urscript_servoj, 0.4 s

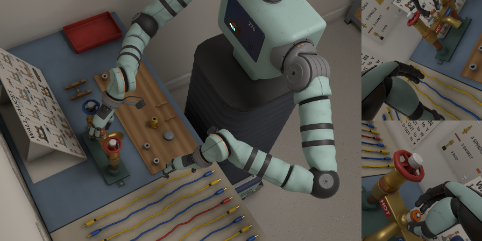R joints 54 12 -39 79 48 -91 57, 564 9 161, 4 -4 -100, 94 35 2, 27, tips 13 19 104, 20 59 105, 5 59 105. L joints 26 67 -36 127 65 -74 61, 411 239 153, 0 0 -100, -94 33 0, 71, tips 13 2 105, 20 -81 105, 5 -81 105. Torso joints 343. Base. Camera 813 695 1458, -32 -40 -86, -86 50 9
servoj([0.9359, 0.2068, -0.6727, 1.3804, 0.8407, -1.5935, 1.0031]) # right
rq_move(169) # right
set_thumb([0.013, 0.019, 0.104]) # right
set_index([0.020, 0.059, 0.105]) # right
set_middle([0.005, 0.059, 0.105]) # right
servoj([0.4503, 1.1741, -0.6336, 2.2153, 1.1282, -1.2897, 1.0714]) # left
rq_move(32) # left
set_thumb([0.013, 0.002, 0.105]) # left
set_index([0.020, -0.081, 0.105]) # left
set_middle([0.005, -0.081, 0.105]) # left
set_torso([0.343])
set_base([0.000, 0.000, 0.0000])

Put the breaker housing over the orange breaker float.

servoj([0.9290, 0.2327, -0.6622, 1.5001, 0.9117, -1.7178, 1.0728]) # right
rq_move(125) # right
set_thumb([0.013, 0.012, 0.104]) # right
set_index([0.020, 0.066, 0.105]) # right
set_middle([0.005, 0.066, 0.105]) # right
servoj([0.4488, 1.1726, -0.6347, 2.2150, 1.1252, -1.2894, 1.0715]) # left
rq_move(30) # left
set_torso([0.344])
